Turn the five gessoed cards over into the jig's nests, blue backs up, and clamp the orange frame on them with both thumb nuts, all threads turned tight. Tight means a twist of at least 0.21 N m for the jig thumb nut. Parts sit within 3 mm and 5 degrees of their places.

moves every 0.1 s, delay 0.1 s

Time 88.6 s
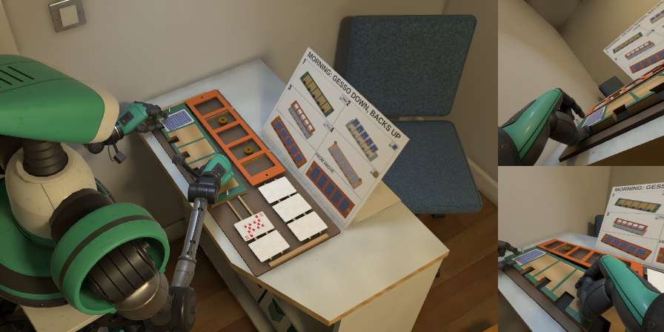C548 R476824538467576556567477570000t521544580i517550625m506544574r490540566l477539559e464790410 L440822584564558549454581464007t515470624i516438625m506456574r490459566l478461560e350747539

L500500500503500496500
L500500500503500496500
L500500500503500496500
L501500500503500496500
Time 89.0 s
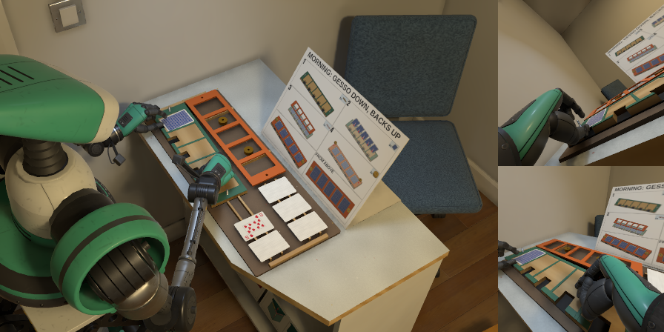C548 R476824538467576556567477570000t521544580i517550625m506544574r490540566l477539559e464790410 L440821583567553551458585467005t515467624i516438625m506456574r490459566l478461560e350749538

hold
L501500501t500501500
hold
hold
L500500501t501501500
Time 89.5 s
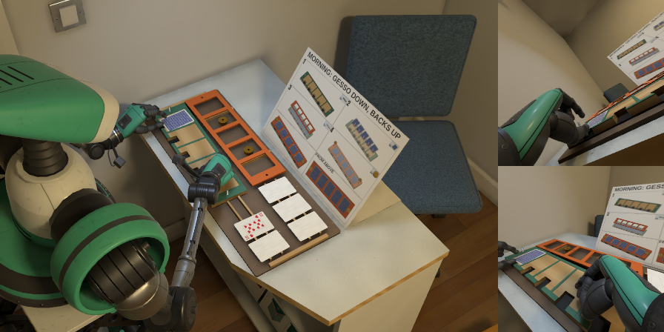C548 R476824538467576556567477570000t521544580i517550625m506544574r490540566l477539559e464790410 L440821583569549553461587470005t515468624i516438625m506456574r490459566l478461560e351750538

L500499501501500499500
hold
L501499501501500499500t500501500
L501499501501500499500
L500499501501500498500
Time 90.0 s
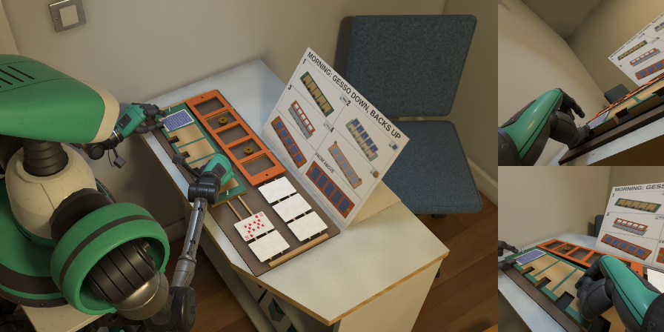C548 R476824538467576556567477570000t521544580i517550625m506544574r490540566l477539559e464790410 L440821583570548553462588470007t515469624i516438625m506456574r490459566l478461560e351751538

L500500500t500499500
Lt500498500
Lt499497500
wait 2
L501499501t500497500
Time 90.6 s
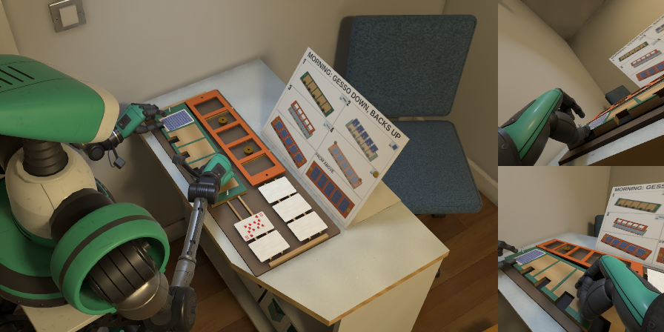C548 R476824538467576556567477570000t521544580i517550625m506544574r490540566l477539559e464790410 L440820583570546554463589471008t515470625i516438625m506456574r490459566l478461560e352751538

L501499501501500500500
Lt500497499
L501499501501500499500t500496499
L501498501t500495498
hold
Lt500494498
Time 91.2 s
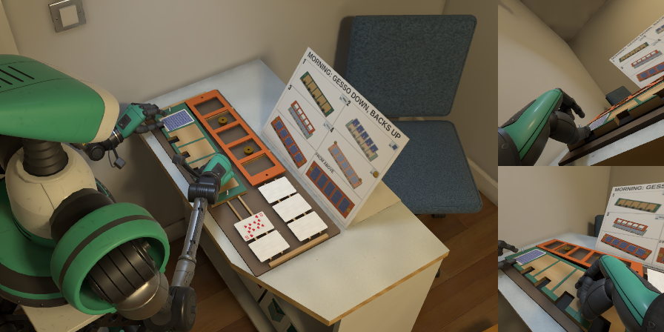C548 R476824538467576556567477570000t521544580i517550625m506544574r490540566l477539559e464790410 L440820583571545554464589472009t515471625i516438625m506456574r490459566l478461560e352751538

Lt500492498
hold
Lt500491498
Lt500490498
L500500500t500496498i499494500
L499502500t500498498i499493500
L499504499t500499498
L498505499t500500498i500497500
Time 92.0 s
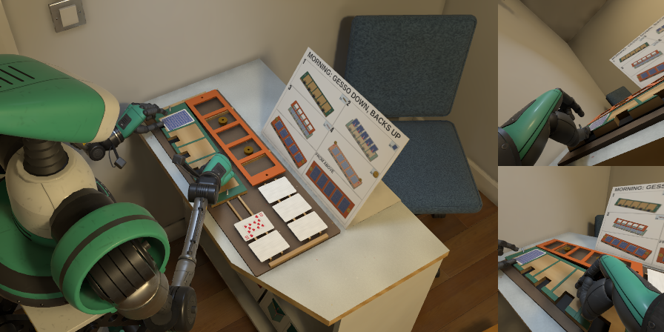C548 R476824538467576556567477570000t521544580i517550625m506544574r490540566l477539559e464790410 L440820584571545554465589472012t515472624i515434625m506456574r490459566l478461560e352752538

R500502500 L496504498t500504501
R501499500 L494502497t500505501
R501494501 L492499495
R501488501 L491494493t500502501
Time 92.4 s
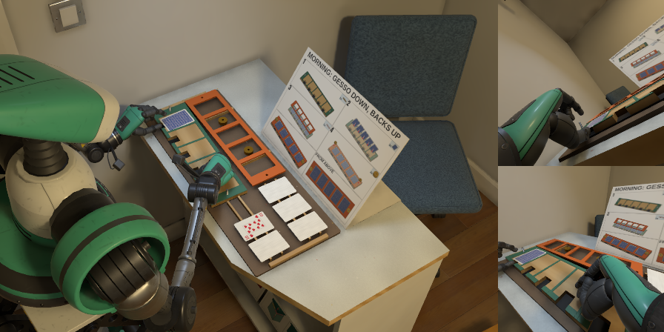C548 R476824538467577555567478570000t521544580i517552626m506544574r490540566l477539559e464790410 L439821583571545554464589472015t515474624i515431625m506456574r490459566l478461560e352752537

R502480497i500498499 L493484490
R505474490i501495499e512500490 L497474488
R506476488i501496499e516499489 L501474490
L502485494
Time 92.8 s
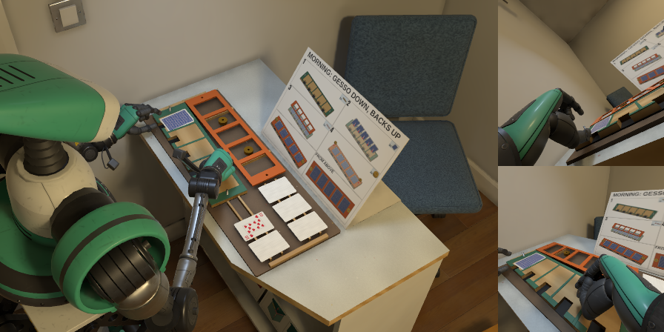C548 R477817537468577555568478570000t521544580i517549625m506544574r490540566l477539559e466790408 L436816579571545554464589472017t515476625i515431625m506456574r490459566l478461560e348746538

Ri500499500
R500500501
hold
hold
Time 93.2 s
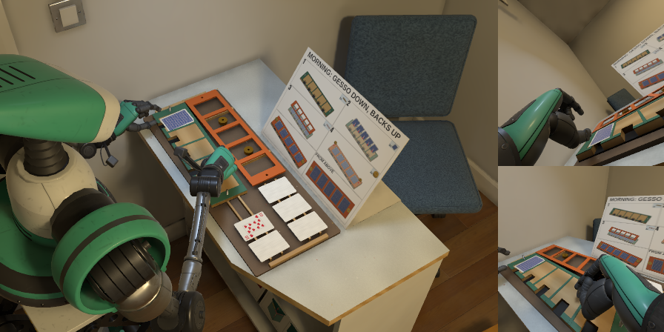C548 R478814535467577555567478570000t521544580i517548625m506544574r490540566l477539559e468790407 L436812578571545554464589472017t515476625i515431625m506456574r490459566l478461560e346744538

hold
L501499502498500502500
L502499506495500506500
L503498510492500511500
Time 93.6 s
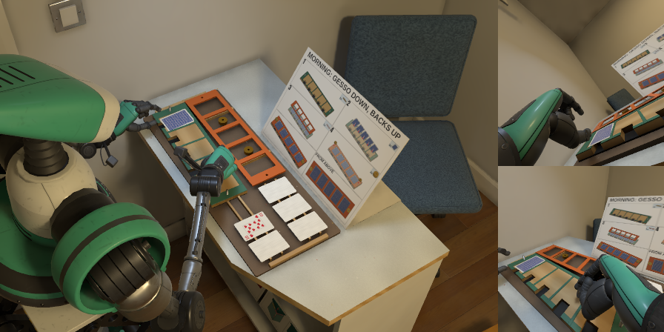C548 R478814535467577555567478570000t521544580i517548625m506544574r490540566l477539559e468790407 L437812578570546554464589471017t515476625i515431625m506456574r490459566l478461560e346743538

L504497513489500515500
L505498516485500519500
L507498519483500522500
L506499518484500522500
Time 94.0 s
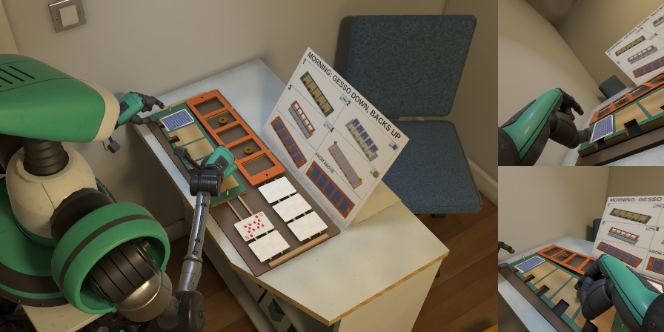C548 R478814535467577555567478570000t521544580i517548625m506544574r490540566l477539559e468790407 L438813583559566546448575459017t515476625i515431625m506456574r490459566l478461560e343735539

L506499517485500520500
L505501515486500518500
L504501512488501514500
L504501509491501511500
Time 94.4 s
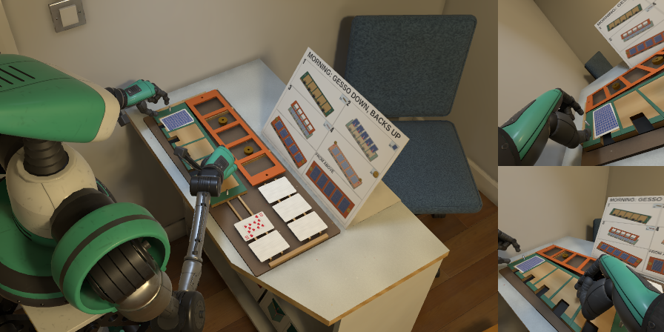C548 R478814535467577555567478570000t521544580i517548625m506544574r490540566l477539559e468790407 L439814590537588530431547446017t515476625i515431625m506456574r490459566l478461560e342730539

L503501508493500510500
L504500508493500509500
L503501508493500509500
L504502509493500510500
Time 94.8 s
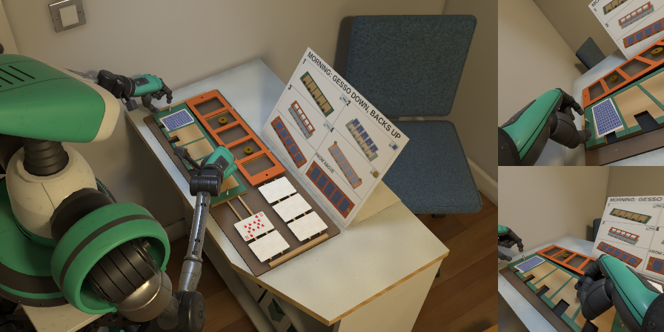C548 R478814535467577555567478570000t521544580i517548625m506544574r490540566l477539559e468790407 L440814593526595520425532442017t515476625i515431625m506456574r490459566l478461560e345730541

L503503511492500511500e517498509
L504503510491500511500e520497510
L503502508493500509500
L503501504495500507500
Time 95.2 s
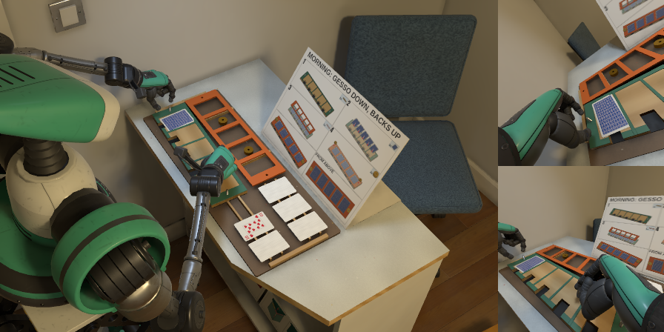C548 R478814535467577555567478570000t521544580i517548625m506544574r490540566l477539559e468790407 L441815596512599509422515440017t515476625i515431625m506456574r490459566l478461560e351730544

hold
hold
hold
L500500500
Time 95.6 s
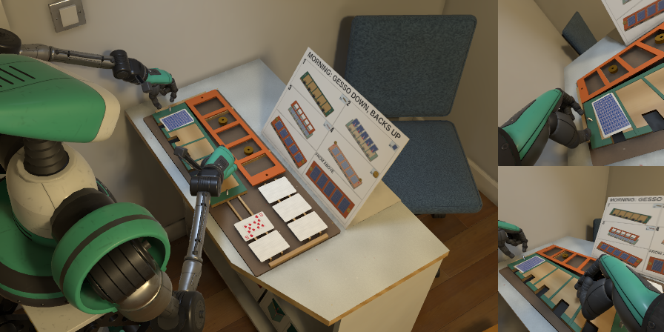C548 R478814535467577555567478570000t521544580i517548625m506544574r490540566l477539559e468790407 L442816598504600503421505439017t515476625i515431625m506456574r490459566l478461560e354730545

hold
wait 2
L502503499
L504508498
L503512498
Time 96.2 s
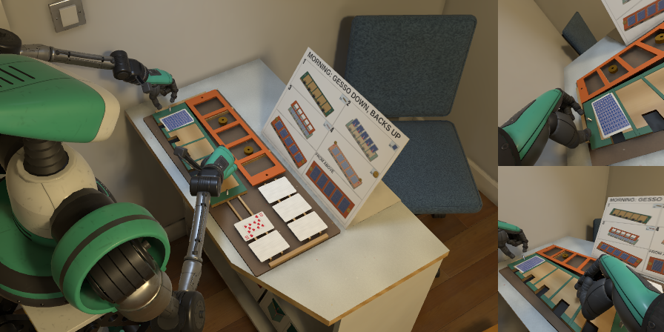C548 R478814535467577555567478570000t521544580i517548625m506544574r490540566l477539559e468790407 L443817598504600503421506439017t515476625i515431625m506456574r490459566l478461560e355730545

L501512499
L499509499
L498505499
L496502498
